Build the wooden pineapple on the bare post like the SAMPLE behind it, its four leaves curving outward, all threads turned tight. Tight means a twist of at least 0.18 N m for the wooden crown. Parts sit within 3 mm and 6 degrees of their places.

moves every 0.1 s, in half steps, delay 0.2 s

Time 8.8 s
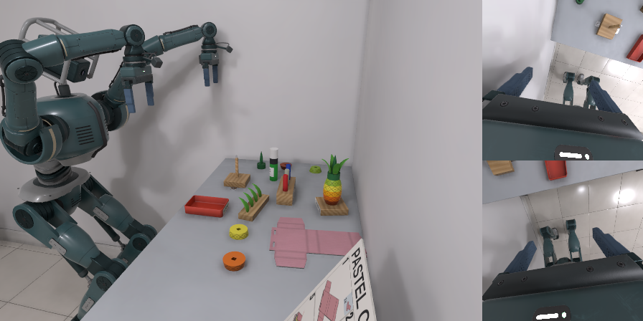C520 R416548500499600500478500403110e357507454 L464541597500600500477500403110e394508580

hold
B502499500
B505496498
B511491496
B517486494
B523482493
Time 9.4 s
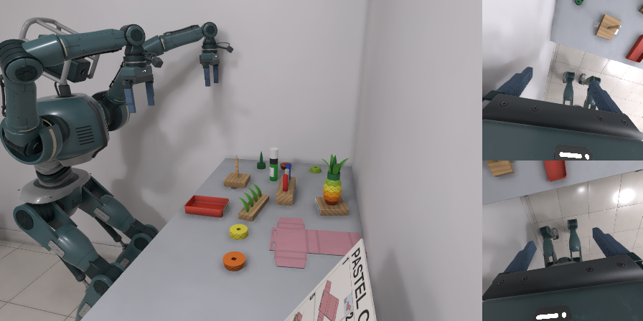C520 R416548498499600500477500403110e358507453 L465541595500600500477500403110e395508579

B528478492
B532474490
B536471488
B539469487
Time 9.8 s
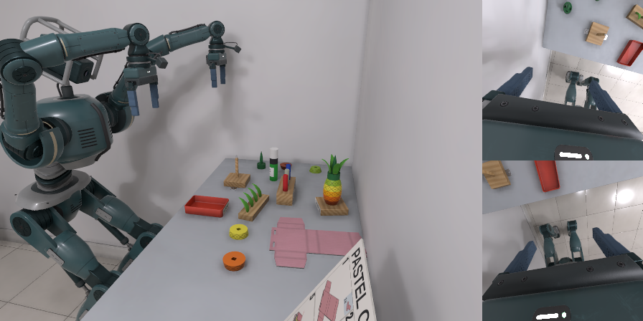C520 R423548486499600500475500403110e363507443 L474540582500600500475500403110e403508569

B543466487
B545464486
B548462485
B549461484
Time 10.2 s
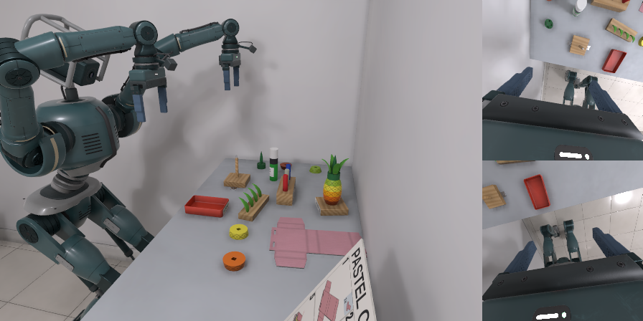C520 R435548465499600500471500404110e372507425 L489540559500600500471500404110e416508549

B549461484
B548461484
B547461485
B547462485
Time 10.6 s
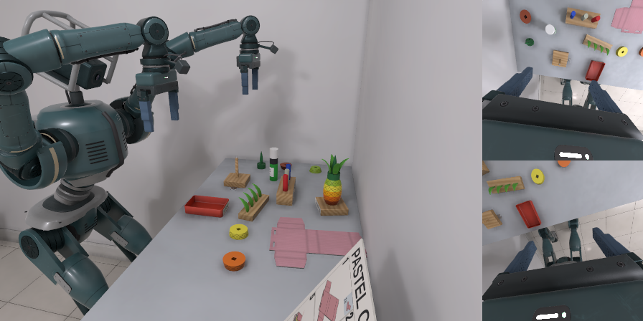C520 R447548438499600500467500406110e383507402 L506541530500600500466500406110e433508524

B545464486
B543466486
B539469488
B535472489
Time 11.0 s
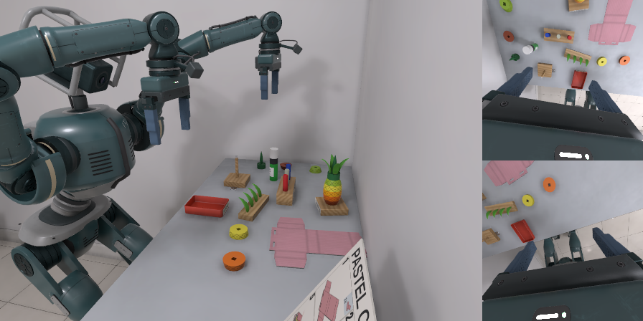C520 R458549413499600500463500407110e392507379 L520541502500600500462500407110e447508499

B530476490
B525480491
B521483493
B516488495
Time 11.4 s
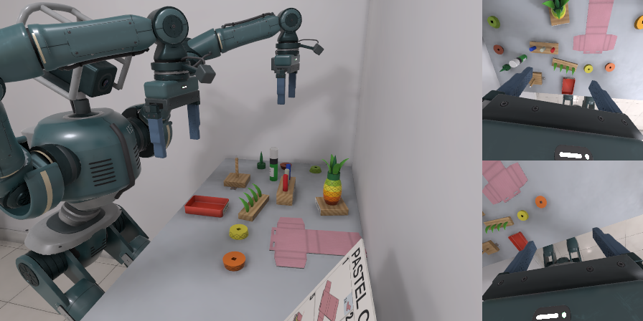C520 R465549394499600500460500408110e398507362 L530541481500600500459500409110e458508479

B510492497
hold
hold
hold
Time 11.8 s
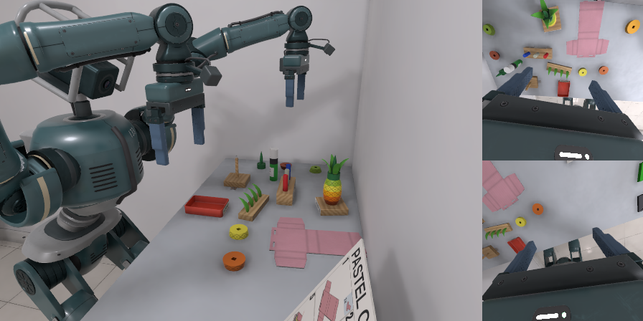C520 R468549386499600501459500409110e401507354 L534541472500600500458500409110e462508470

hold
hold
hold
hold
E507503
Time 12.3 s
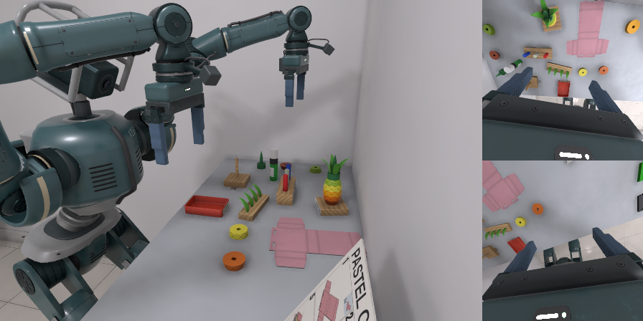C520 R467548387499600500459500409110e401507354 L534540472500600500458500409110e462508470

E529513
E561527
E589540
E602546
E593542
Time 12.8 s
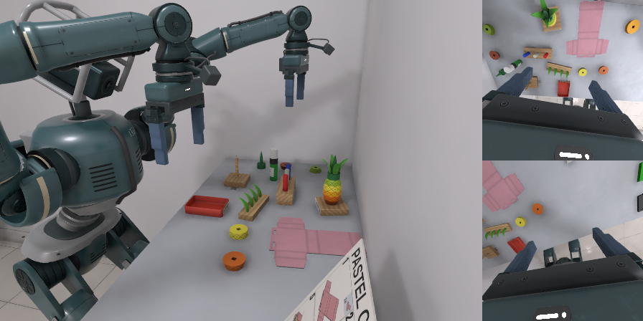C520 R467548387499600500459500409110e401507353 L534540472500600500458500409110e462508470

E565529
hold
hold
hold
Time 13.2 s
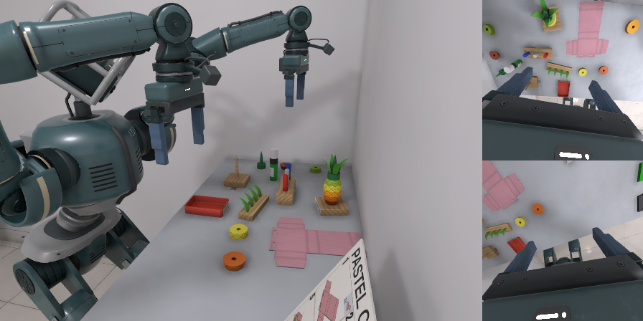C520 R467548387499600500459500409110e401507353 L534540472500600500458500409110e462508470

hold
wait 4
L500502502500498500500
L501506506500494502500
L501510511499490504500
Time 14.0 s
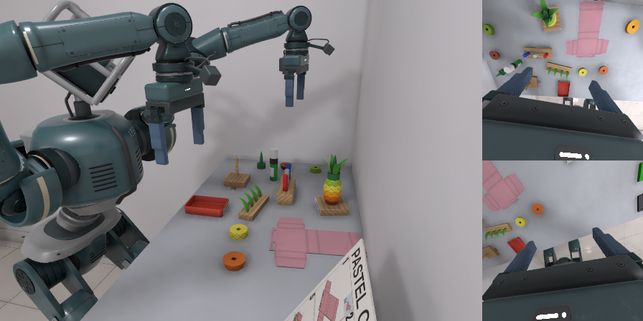C520 R467548387499600500459500409110e401507353 L534541472500600500458500409110e462508470

L502514515497486503500
L502516517497482503500e507508496
L501518521497480505500e510512494
L501522523499476506500e512512495
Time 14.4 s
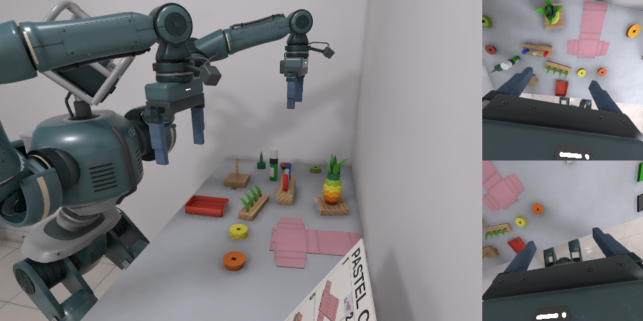C520 R467548387499600500459500409110e401507353 L534543475498600498466498406110e463508470

L502524527499472506500e513512497
L501526529497468505500e515514498
L500528535496464507500e517514498
L499528537497460505500e517516496
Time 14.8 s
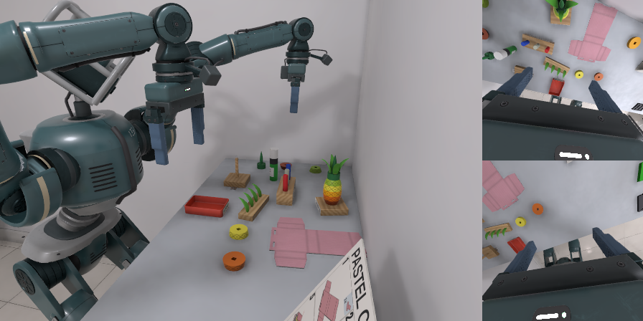C520 R467548387499600500459500409110e401507353 L534547480494600496484495401110e466511469

L501526539497456505500e517518496
L500526543497454505500e519522497
L499524547497450503500e521522497
L497524547498448501500e520524495
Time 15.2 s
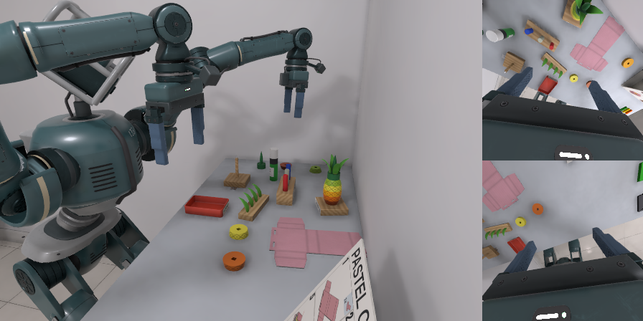C520 R467548387499600500459500409110e401507353 L534553488492599491515492401110e469514469

L496520549498446500500e520526493
L498516549498444500500e522528495
L497512553499440498500e524530496
L497506553498440493500e522532495
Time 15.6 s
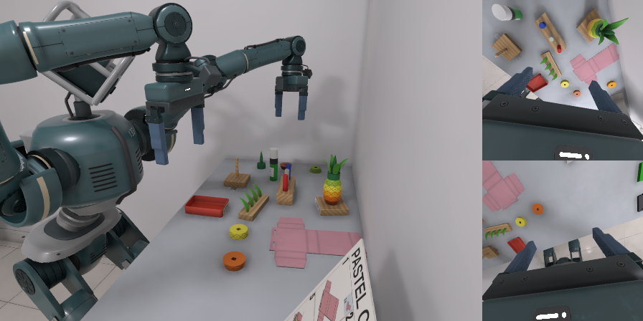C520 R467548387499600500459500409110e401507353 L534558498496599486552490415110e474519468

L497500553499438489500e520534493
L498494551499438485500e520536493
L498486551500438484500e520536495
L496478549501438480500e520540495
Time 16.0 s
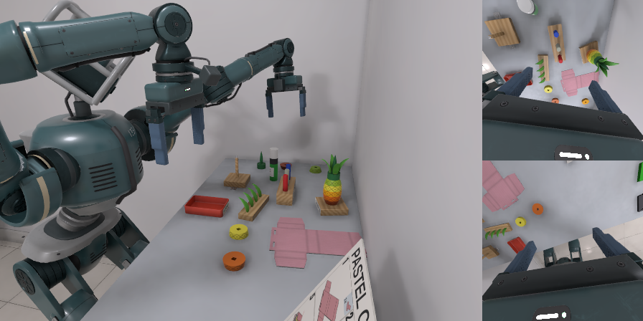C520 R467548387499600500459500409110e401507353 L534558509508599485583485446110e478526467

L497470545502440476500e520542493
L496460540503442472500e518544492
L496450534502444466500e518544494
L496444524503450462500e516548494
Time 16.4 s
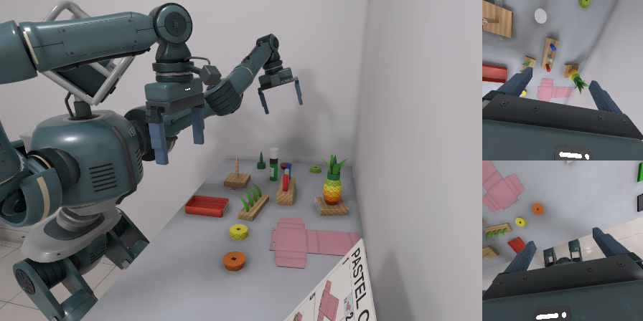C520 R467548387499600500459500409110e401507353 L533553519530595494594470487110e483534465

L495436511504456458500e515552491
L494428499503460453500e514552493
L492420482504466450500e512554493
L490418465504474450500e510558492
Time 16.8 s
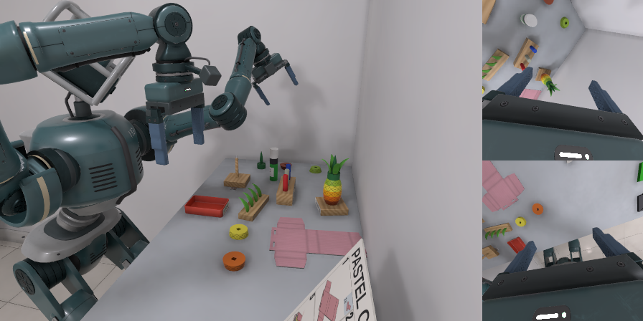C520 R467548387499600500459500409110e401507353 L532540523556582511580443519110e486544464

L489420446507484448500e509554498
L485420426507492446500e505556495
L481422409509502449500e506556499
L478420396518512453500e506540508
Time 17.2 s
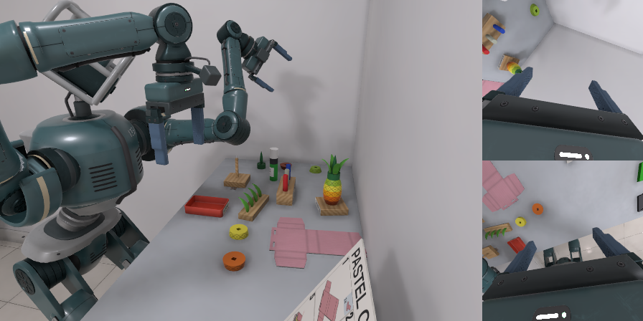C520 R467548387499600500459500409110e401507353 L530523514579556524549418527110e488556463

L477410391534518461500e509522515
L481400392553520470500e514496528
L486400400566516481500e517472539
L491410405577512488500e518462546
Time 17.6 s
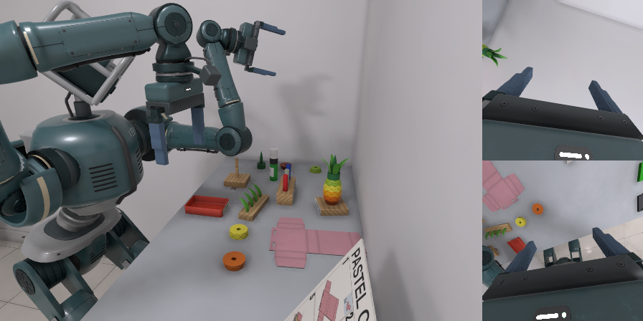C520 R467549387499600500459500409110e401507353 L525506492594523523522403508110e490565464

L498430409580506495500e517462549
L509450414580500501500e515458555
L520472427577496507500e511458554
L531490442575492512500e509464554
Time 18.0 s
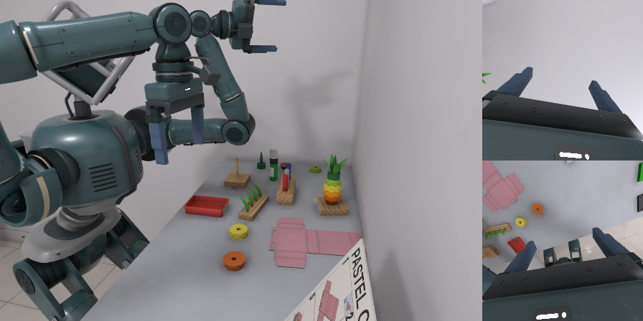C520 R467548387499600500459500409110e401507354 L523489471597503524514412454110e493558473

L538504454570490515500e505464553
L538508464563492513500e504462561
L528506470551500509500e500458568
L513506472542512506500e495454571
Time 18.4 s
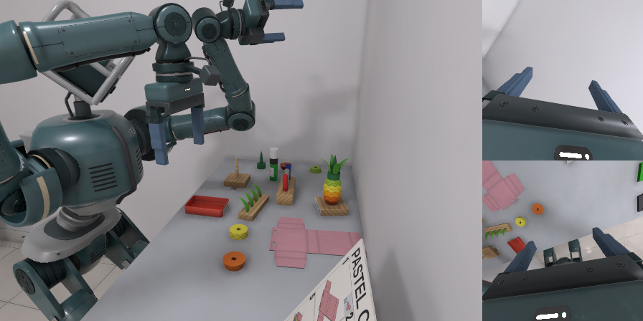C520 R467549387499600500459500409110e401507353 L529489458595497530524449417110e495551484

L501512471532520506500e491456570
L496524474525522508500e487458569
L495538480519522513500e483462568
L497552489518520519500e482466566
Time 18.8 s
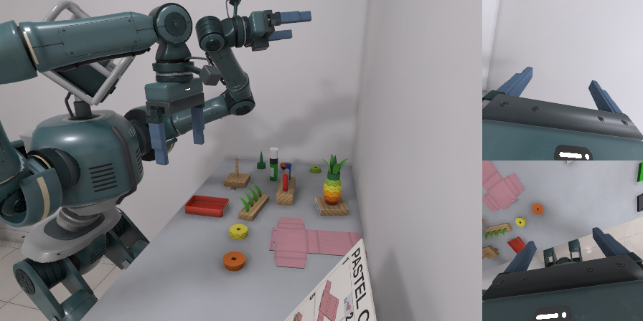C520 R467548387499600500459500409110e401507353 L532492451598494520518476405110e494542497

L500566498517516525500e480472563
L500576508514512528500e478476563
L500586516511510532500e477480560
L496592526508506535500e475484558
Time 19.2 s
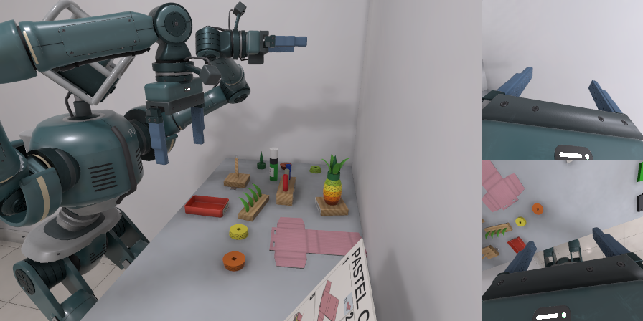C520 R467548387499600500459500409110e401507353 L532505450599507508508491401110e491534511

L492596533507504537500e474488555
L489598536505502538500e474490553
L484596539503498540500e477494550
L479596542501496539500e476496546
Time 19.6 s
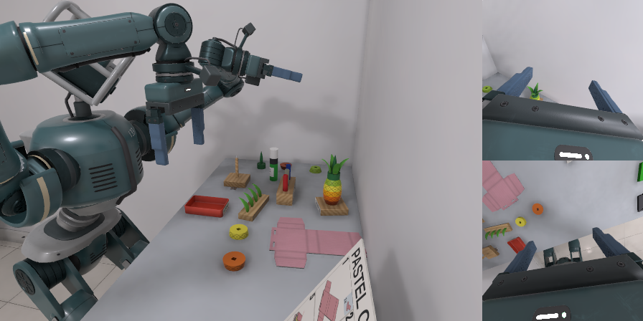C520 R467549387499600500459500409110e401507353 L531524456595530505505499400110e486531524

L475592543499496539500e477502544
L469588542496494540500e477502542
L463582540497492538500e479502536
L460576537497492536500e479504534
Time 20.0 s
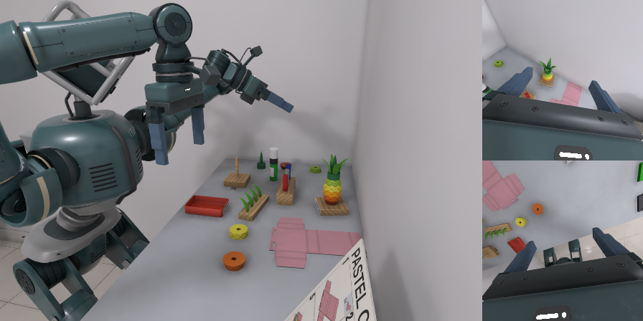C520 R467549387499600500459500409110e401507353 L526544465583556507508500400110e481531534

L461570534496492534500e482506533
L459564531494492533500e483508529
L458558529494492532500e483508527
L457552522495492528500e486508523
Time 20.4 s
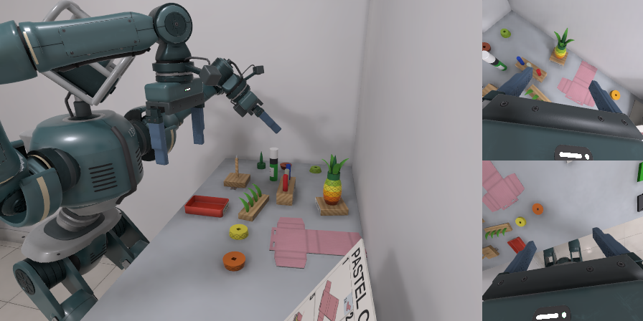C520 R467548387499600500459500409110e401507353 L518560473565575510515500401110e476531541

L460544519496492526500e487504519
L463540518496494524500e489508518
L468532515495494521500e490508516
L470528511496494517500e492508515
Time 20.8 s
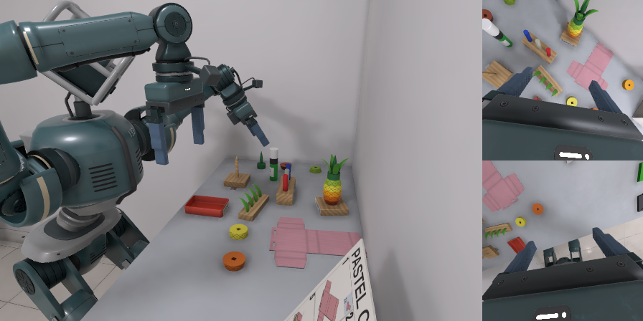C520 R467548387499600500459500409110e401507353 L509570478548587510520500402110e473533546

L475522510496494516500e493506511
L480516507497496512500e494504509
L484512504498498510500
L489508501
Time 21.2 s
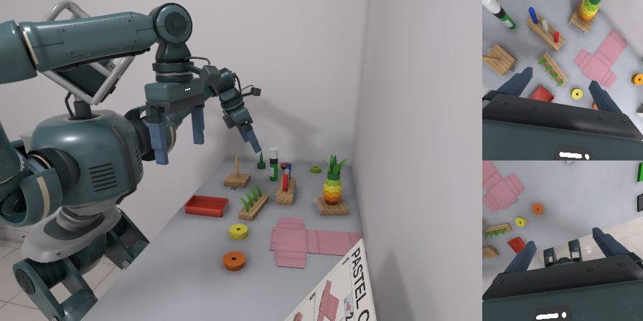C520 R467548387499600500459500409110e401507353 L503576481537593509524500403110e471535550

L496504501
hold
hold
L502490507
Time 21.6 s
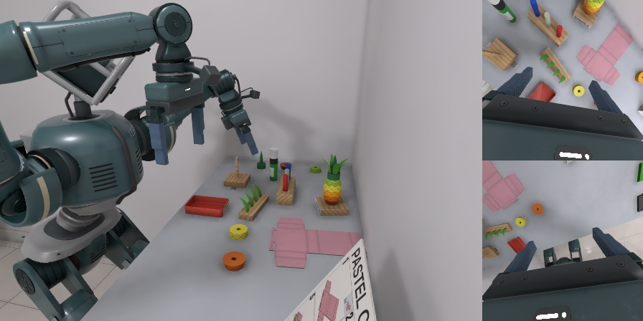C520 R467548387499600500459500409110e401507353 L501578481534594508525500403110e471536551

L508482518
L522484543500496500500
L535492568502492500495
L544502589500480500500
L547510600500464500491e473548541
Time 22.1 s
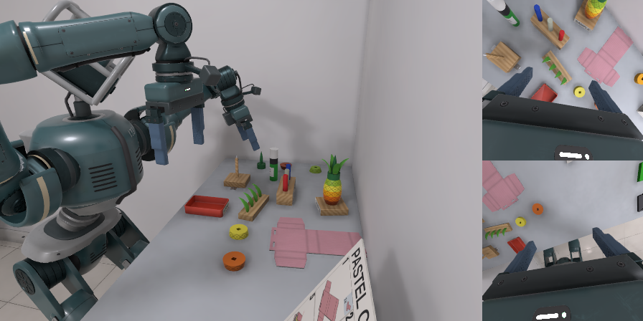C520 R467548386499600500459500409110e401507353 L503575486533594509526500403110e469538553

L548516607502448500500
L550518607502438500494
L548520607500434500500
L546522606500432500495
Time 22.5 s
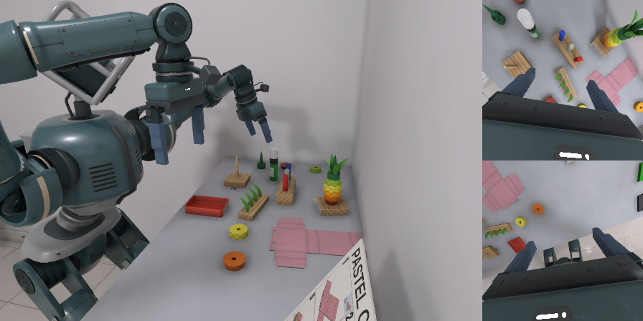C520 R467548387499600500459500409110e401507353 L513576506530594516548500412100e464548561

L545522608502430500500
L548522607502430500495
L548522607502432499500e502500499
L546522604502432499494e506488493
